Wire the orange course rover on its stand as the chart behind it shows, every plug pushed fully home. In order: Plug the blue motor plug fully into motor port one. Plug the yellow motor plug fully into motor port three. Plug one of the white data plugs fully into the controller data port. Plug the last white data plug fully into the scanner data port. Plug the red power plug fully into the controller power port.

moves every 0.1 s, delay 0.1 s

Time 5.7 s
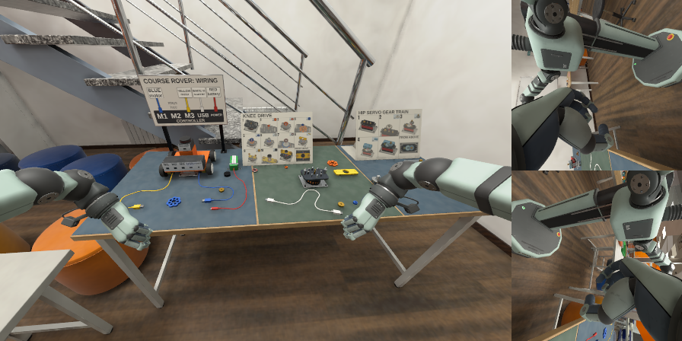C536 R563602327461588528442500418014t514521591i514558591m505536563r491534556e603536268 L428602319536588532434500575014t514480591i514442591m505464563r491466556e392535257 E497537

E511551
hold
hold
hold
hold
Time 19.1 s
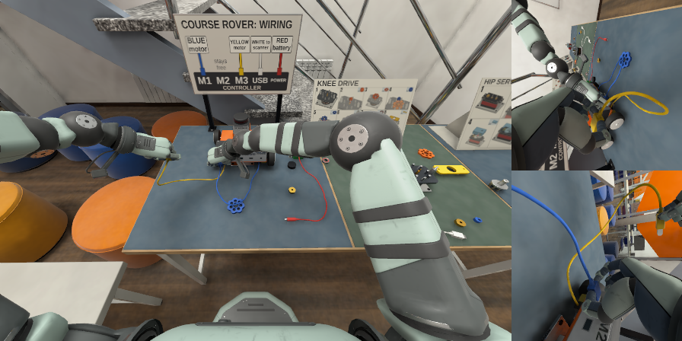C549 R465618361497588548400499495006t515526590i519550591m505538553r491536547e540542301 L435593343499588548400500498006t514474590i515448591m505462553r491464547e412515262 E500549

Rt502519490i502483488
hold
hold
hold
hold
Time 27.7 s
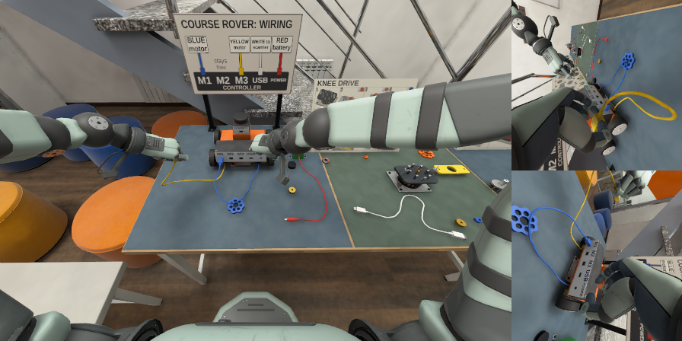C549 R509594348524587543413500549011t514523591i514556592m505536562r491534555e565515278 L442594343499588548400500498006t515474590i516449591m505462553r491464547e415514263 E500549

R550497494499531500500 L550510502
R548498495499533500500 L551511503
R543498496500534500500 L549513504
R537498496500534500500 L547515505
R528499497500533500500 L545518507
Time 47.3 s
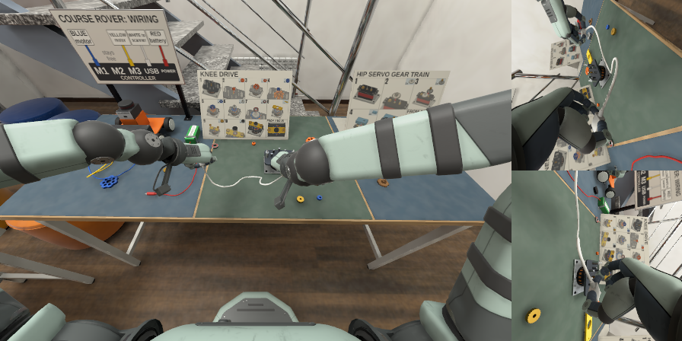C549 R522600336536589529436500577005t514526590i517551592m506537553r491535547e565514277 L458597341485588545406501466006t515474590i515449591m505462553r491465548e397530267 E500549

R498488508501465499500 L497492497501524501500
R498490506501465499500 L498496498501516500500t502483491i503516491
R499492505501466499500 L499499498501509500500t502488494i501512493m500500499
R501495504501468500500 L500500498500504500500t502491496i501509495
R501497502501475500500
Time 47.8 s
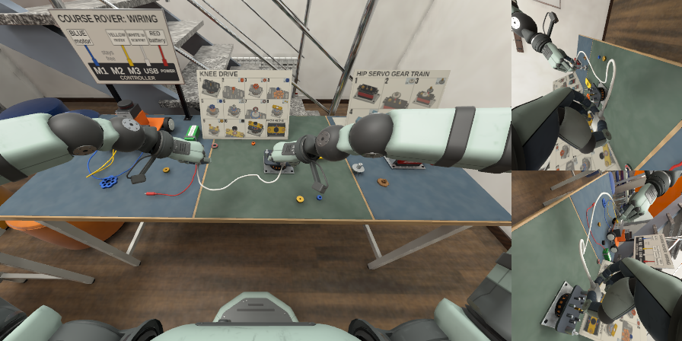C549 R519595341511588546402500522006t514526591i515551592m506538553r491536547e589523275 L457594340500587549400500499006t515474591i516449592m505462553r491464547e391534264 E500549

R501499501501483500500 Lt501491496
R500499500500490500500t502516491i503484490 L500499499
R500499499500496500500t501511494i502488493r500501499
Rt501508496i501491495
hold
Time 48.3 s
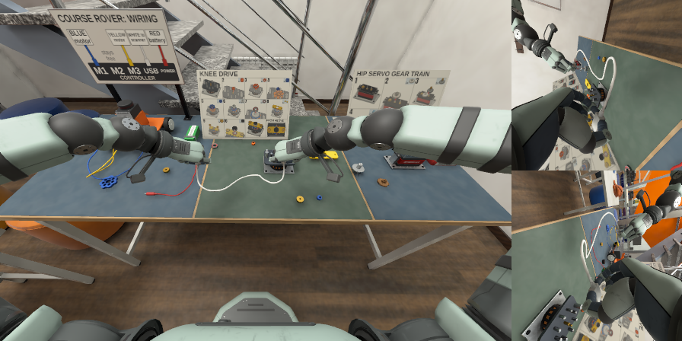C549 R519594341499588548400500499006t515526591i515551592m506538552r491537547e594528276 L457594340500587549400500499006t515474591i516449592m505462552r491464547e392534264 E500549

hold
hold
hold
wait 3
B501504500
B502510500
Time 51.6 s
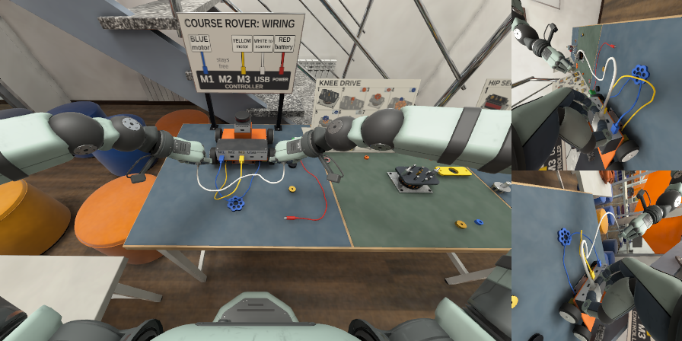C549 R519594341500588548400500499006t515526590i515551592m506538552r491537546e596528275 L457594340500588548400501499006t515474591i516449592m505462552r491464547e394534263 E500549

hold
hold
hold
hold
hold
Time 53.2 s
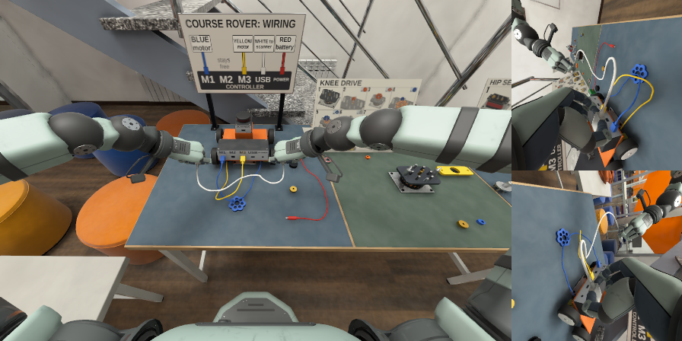C549 R518594342499588548400499499006t514526591i515551592m506538552r491536547e593528277 L457594341500587549400500499006t515474591i516449592m505462552r491464547e391534264 E500549

R465515513495499503500
R462522517495499502500
R465527519496499502500
R474528518497499502500t501509496i502490494
R483526517498500502500t501511495i502488493
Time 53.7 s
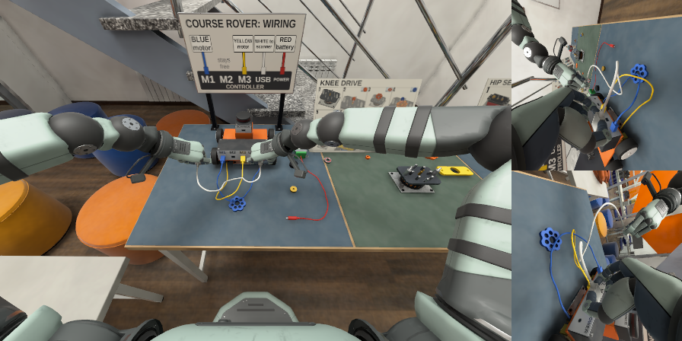C549 R500605349496591540400496498006t514526591i515551592m506538552r491536547e578532291 L457594340500587548400500499006t515474591i516449592m505462552r491464547e392534264 E500549

R491519512499500502500t501510496i502489494
R497511506t500508497i501491495
R500504502
R501500500500500500500
hold
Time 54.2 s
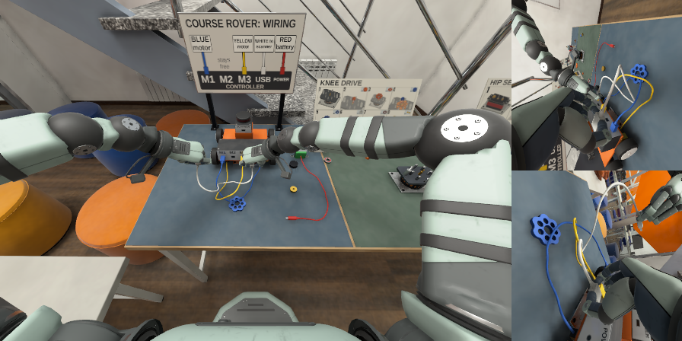C549 R495614355493592538400494498006t514526591i515551592m506538552r491536547e571539298 L457594340500587549400500499006t515474591i516449592m505462552r491464547e392534263 E500549

hold
hold
hold
R502502502499500502500
R502505506499501503500
R503506509498501504500
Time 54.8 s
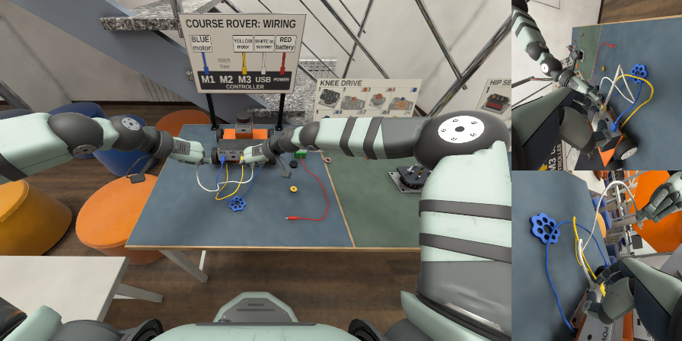C549 R495615356492593537400492498006t514526591i515551592m506538552r491536547e572540299 L457594340500587549400500499006t515474591i516449592m505462552r491464547e392534264 E500549

R502505511498501504500
R502504509499500503500
R501501504
R501499501
hold
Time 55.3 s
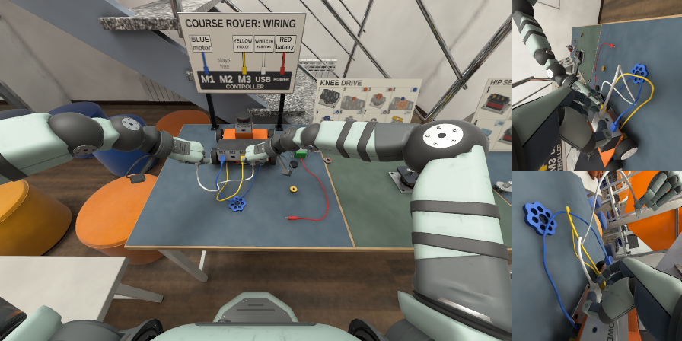C549 R495617361488593535401488499006t514526591i515551592m506538552r491536547e572545301 L457594340500587548400500499006t515474591i516449592m505462552r491464547e392534263 E500549

hold
Lt500491496i501510494
hold
R500499499500501500500
R500499499500503499500
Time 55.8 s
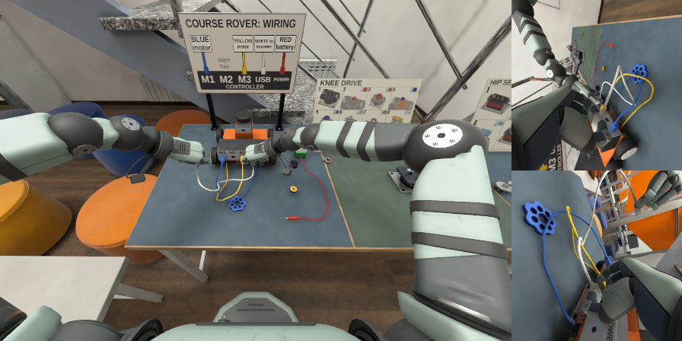C549 R495617361488593535401488499006t514526591i515551592m506538552r491536547e571545301 L457594340500587549400500499006t515474591i515449592m505462552r491464547e392534263 E500549

R500499500501504498500
R500499502
R501500502500501499500
R501500503
R502499504t502509496
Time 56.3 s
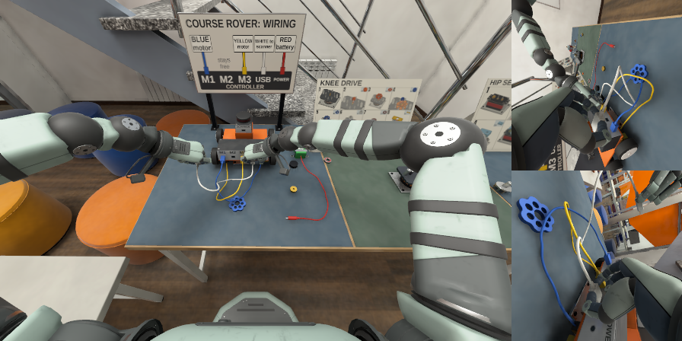C549 R495617362492593536401490503006t514526591i515551592m506538552r491536547e570544301 L457594340500587549400500499006t514474591i515449592m505462552r491464547e392534264 E500549

R502500504500499500500t502511495i502489493
Rt502513494i503487492
Rt501515493i503486491
Rt501517491i503484490
Rt502519490i504483488
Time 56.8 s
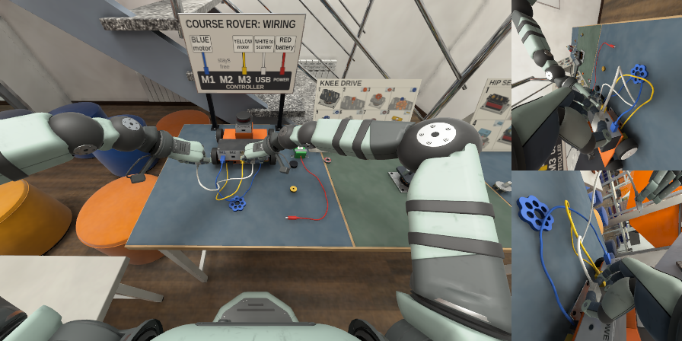C549 R495617363491593535401490502006t515525591i515551591m506538552r491536547e569545302 L457594341500587549400500499006t514474591i515449592m505462552r491464547e392534264 E500549

hold
Rt501519490
R501500502
R501500502503500500500t502523486i504480485
R501500502507500500500t503524485i505479484e505503500
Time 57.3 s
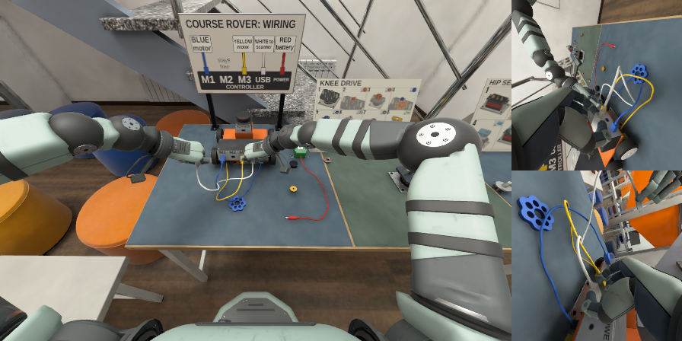C549 R495617363491593536401490501006t515525591i515551591m506538552r491536547e569545302 L457594341500587549400500499006t514474591i515449592m505462552r491464547e392534264 E500549

R501501502510500500500
R501501502512501500500t502524485
R502500503512500500500
R502501504511499500500
R502501507508499500500
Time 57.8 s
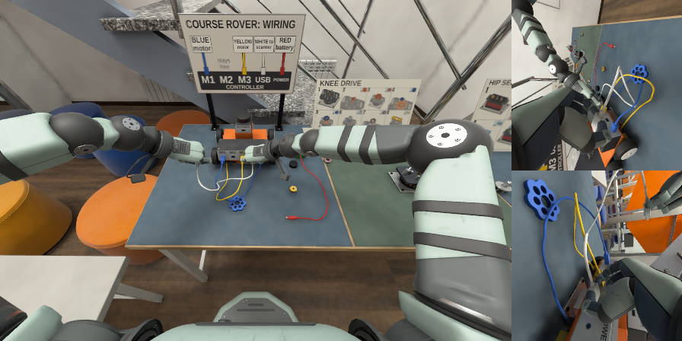C549 R495617364490585552401490498006t516526591i515551591m506538552r491536547e572545301 L457594341500587549400500499006t514474591i515449592m505462552r491464547e392534264 E500549

R503500511504497500500
R503500513502497500500
R502501509
R502501504
R501500500500502500500
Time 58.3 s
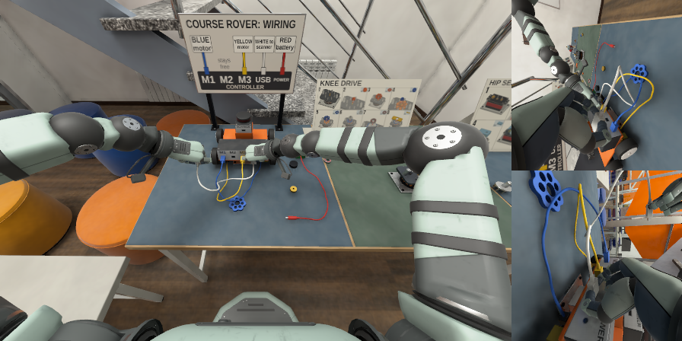C549 R495617366488582556401490493006t516526591i515551591m506538552r491536547e573546302 L457594341500587549400500499006t514474591i515449592m505462552r491464547e392534264 E500549

R501500498500503500500
hold
hold
hold
hold
R501500500500500498500
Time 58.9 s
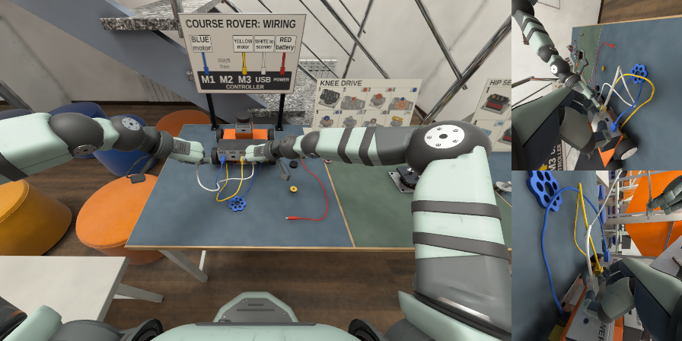C549 R495617366489582557401489496006t516526591i515551591m506538552r491536547e573545301 L457594340500587549400500499006t514474591i515449592m505462552r491464547e392534264 E500549

R501500500500500497500
R501500501500500496500
R501501501500499496500
R501501503500499497500
R501501504500499498500
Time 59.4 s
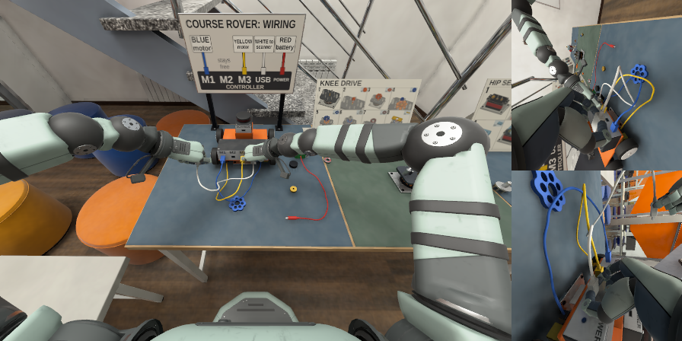C549 R495617366493582557400495494006t516526591i515551591m506538552r491536547e570544301 L457594341500587549400500499006t514474591i515449592m505462552r491464547e392534264 E500549

R501502505502499499500
R501502505505499499500
R502502506507499499500
R502502506508500500500
R501502506507501500500
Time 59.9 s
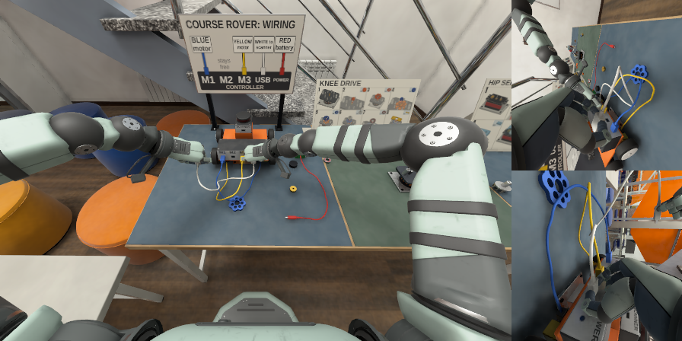C549 R495617368492578562400497491006t517526591i515551591m506538552r491536547e570544302 L457594341500587549400500499006t514474591i515449592m505462552r491464547e392534265 E500549

R501501505505501499500 Lt499491497
R501501504
R501501502501502500500
Rt500524484
hold
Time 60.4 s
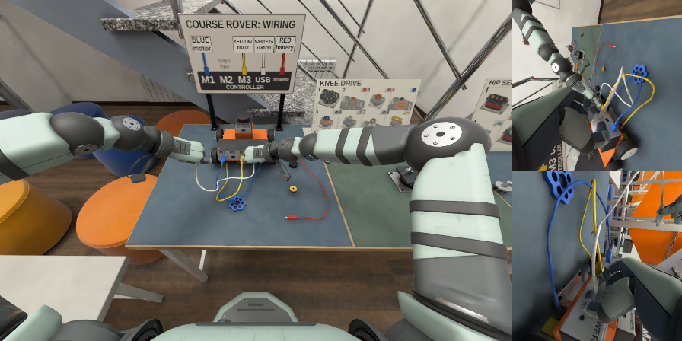C549 R495617367492575566400496491006t516526591i515551591m506538552r491536547e571544301 L457594341500587549400500499006t513474591i515449592m505462552r491464547e392534265 E500549

hold
R500501503501503499500
R499502503501505499500
hold
R500502504500503499500
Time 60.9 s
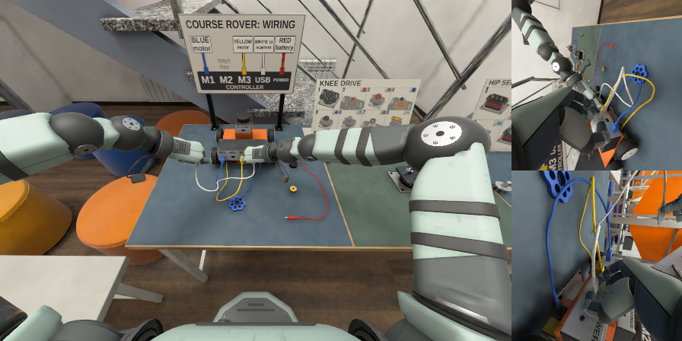C549 R495617367494574567400496495006t515526591i515551592m506538552r491536547e570544301 L457594341500587549400500499006t513474591i515449592m505462552r491464547e391534265 E500549

R500502504500502499500
Lt502491496
hold
hold
hold
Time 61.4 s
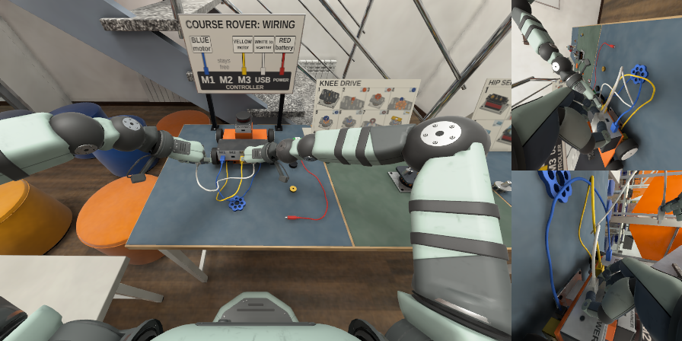C549 R495617367494574566400496495006t515526591i515551592m506538552r491536547e570544302 L457594341500587549400500499006t513475591i515449592m505462552r491464547e392534265 E500549

R501502502t500519488i504483488
R502502501t499507497i501494497
R502502500t500499500i500501500
hold
R501500500t501499500i500501500
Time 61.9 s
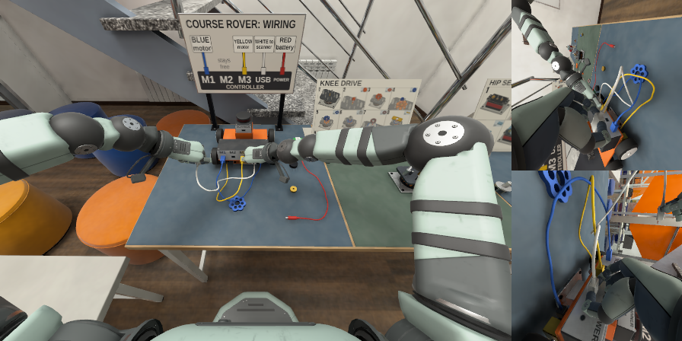C549 R496617367495574567400496496007t515525591i515552592m506538552r491536547e571543301 L457594341500587549400500499006t513475591i515449592m505462552r491464547e392534264 E500549

R501498499t500499500i500501500
R501494495496501499500t500497500i499503500
R500490490491501499500t499494500i499507500m500499503r500499502
R500493484486501498500t499496500i499507500m500500505r500498505
R501500482484502498500t499498499i499504500m500500506r500498505e497497499
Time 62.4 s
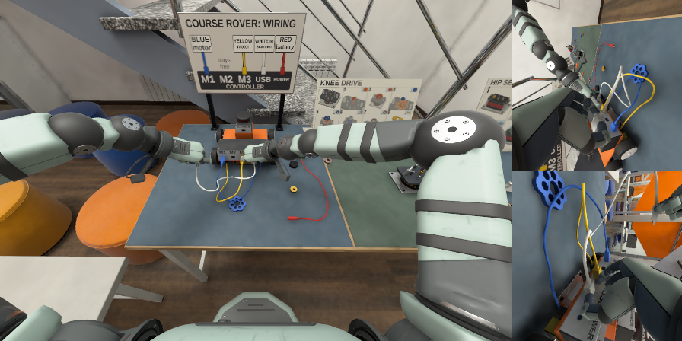C549 R496614364497580560400498498014t515520591i514557592m506537554r491535548e570540299 L457594340500587548400500499006t513475591i515449592m505462552r491464547e392534263 E500549

R501507489489502498500i500501500m500500505r500499505
R501510497i500499500m500500504r500500504
Rm500500503
Rm500500502
R501499499
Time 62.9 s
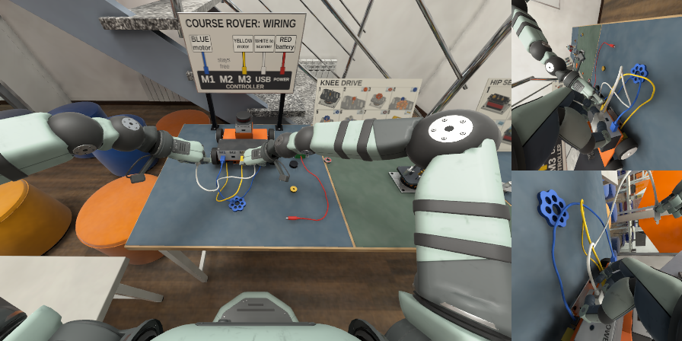C549 R496618360500587548400501500016t514520590i514559592m506537561r491534555e569540299 L457594340500587548400500499006t513475591i515449592m505462552r491464547e392534263 E500549

Rm500500501
Rt500502500i500498500
R502499499500499501500t500505500i500495500
R502497499
Ri500495500
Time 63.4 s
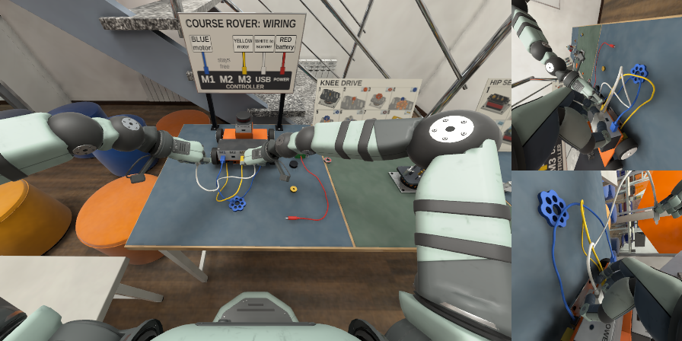C549 R496618360499587549400500499011t514522590i514556592m506537562r491534555e569540299 L457594340500587549400500499006t513475591i515449592m505462552r491464547e392534263 E500549

R500498499i501495500
R499499499t500502500i500495500
Rt500502500i500495500
Rt500503500i500495500
R501500499t500503500i501495500
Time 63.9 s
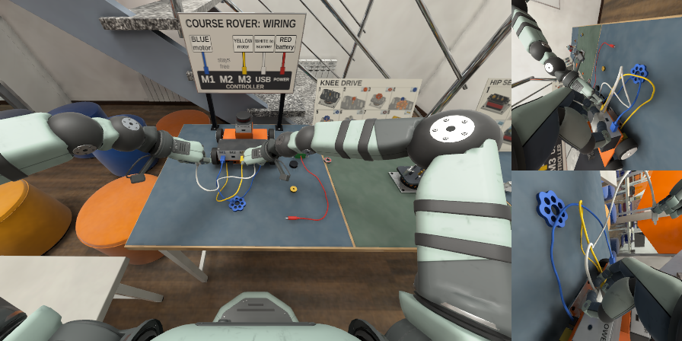C549 R496617360499587549400500499004t514526590i515549592m506537562r491534555e569540299 L457594340500587549400500499006t513475591i515449592m505462552r491464547e392534264 E500549

R501500500t500503500i501495499
R500500500t500504500
R499500501t500500499i500499500
R499501502500499500500t501506497i501494497m500500499r500500499
R500501502t501511494i502489493m500500497r500500497
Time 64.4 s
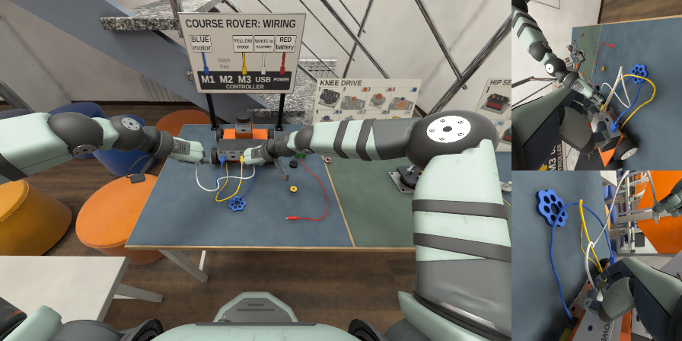C549 R495617361499587549400500499000t515528590i516545592m506537562r491534555e569541300 L457594340500587549400500499006t513475591i515449592m505462552r491464547e392534264 E500549

R500500504500499500500t502515492i503486490
R501500507500498500500m500500497
R502499511501497500500i502488492m500500497r500500498
R503500514501497500500t501513494r500500498
R503500514m500500497r500500498
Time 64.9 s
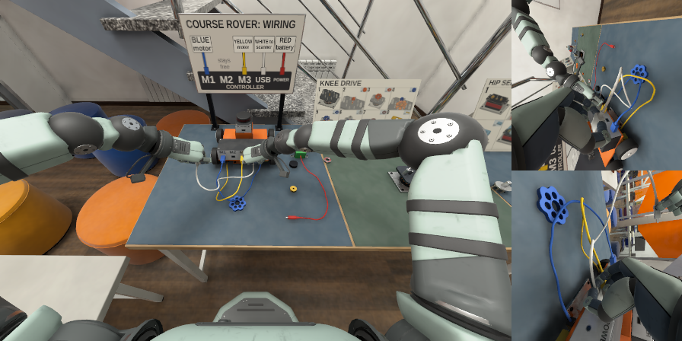C549 R495618363497588548400500494000t516530589i517542590m506537558r491534551e568542301 L457594341500587549400500499006t513475591i515449592m505462552r491464547e392534265 E500549

R505498513501500501500
R506497513m500500498r500501498
R504497513m500500498
R502497513
Rm500501498r500501498
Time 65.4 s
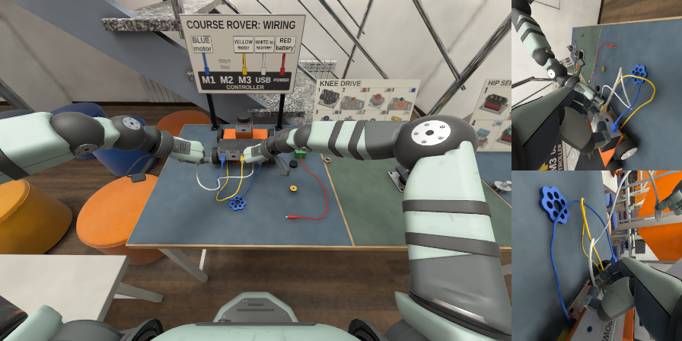C548 R495619364496588547400500492000t517531588i517543590m506537554r491535549e567544303 L457594341500587549400500499006t513475591i515449592m505462552r491464547e392534266 E500549

R504497512
R504497512501501500500
hold
R504497508501503500500
R503497504501504501500 Lt503491497
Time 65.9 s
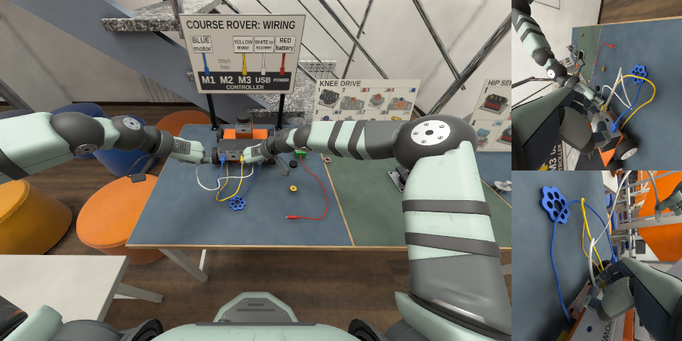C548 R495619364496588548400500492000t517531588i517543590m506538553r491536547e567544303 L457594341500587549400500499006t513475591i515449592m505462552r491464547e392534266 E500549

R503497503
R503497503501501500500
hold
hold
Lt500490496i502509495
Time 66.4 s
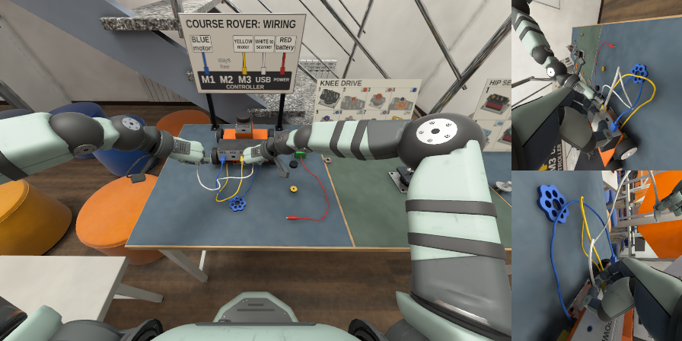C549 R495618363497587548400500494000t517531589i517543591m506538553r491536547e568542301 L457594341500587549400500499006t516475591i515450591m505462552r491464547e392534264 E500549

hold
Rt500511495i502489493m500500501
R502497501t498504498i500498497m500499504r500499503
R502497500t498495501i499509500m500500506r500500506
Rt498492502i498512501m500499507r500500506
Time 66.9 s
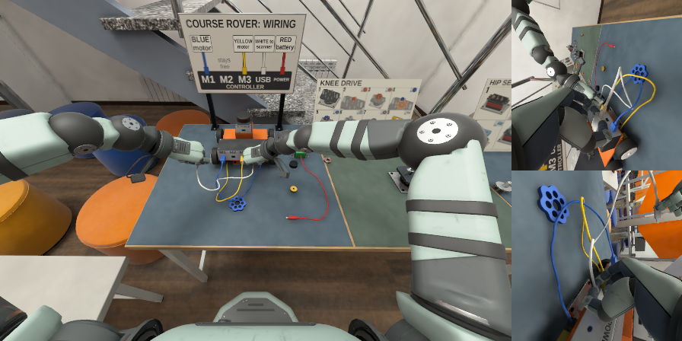C549 R495618362497587548400500494000t516531589i516544591m506537555r491535548e568542301 L457594341500587549400500499006t515475591i516449591m505462552r491464547e392534264 E500549

R502496500500501500500t498491502i498512501r500499505
R502493497500502500500t498492502i499510501m500499504r500499503
R501487496500503500500i499506501r500499502
R501480495500503500500t499500500i500503500
R501478494t500502500i500498500
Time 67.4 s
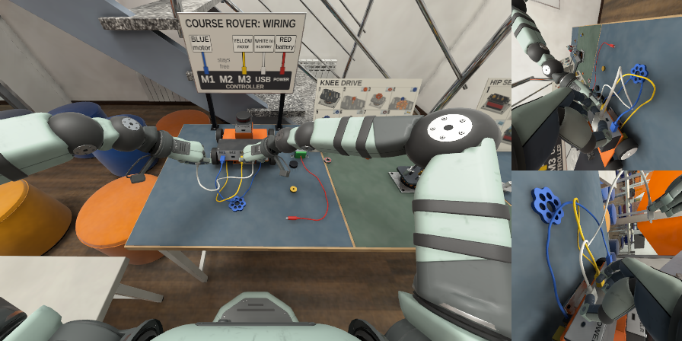C549 R495614362499587549400500498014t514521591i514559592m506536562r492534555e568540299 L457594340500587548400500499006t515475591i516449591m505462552r491464547e392534263 E500549

R501480496
R501487498e503498498
Ri500499500
Ri500499500
hold
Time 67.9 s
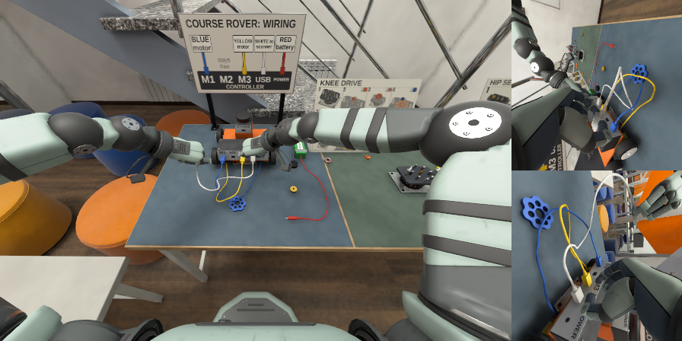C549 R495607361499587549400500498011t514523591i514556591m506536562r492534555e569536297 L457594340500587549400500499006t515475591i516449591m505462552r491464547e392534264 E500549

R501499499
R503496497t500497500i500502500
R508491494
R516486487
R525481479500499501500
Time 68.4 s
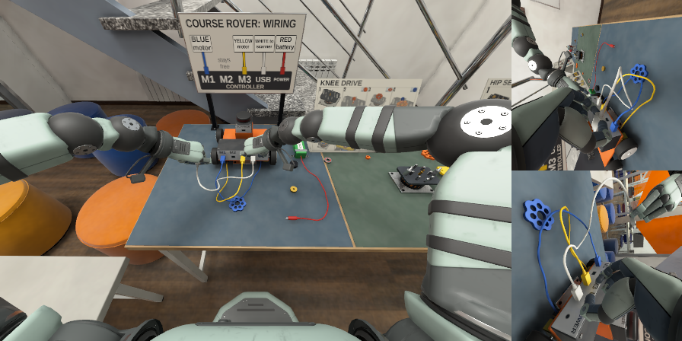C549 R498605359499587548400500498014t514521591i514557591m506536562r492534555e571535295 L457594340500587548400500499006t515475591i516449591m505462552r491464547e392534263 E500549

R531483471500494501500
R533490465500487500500
R532499463500479499500
R530507464500471500500
R527512466500466500500 L504500503
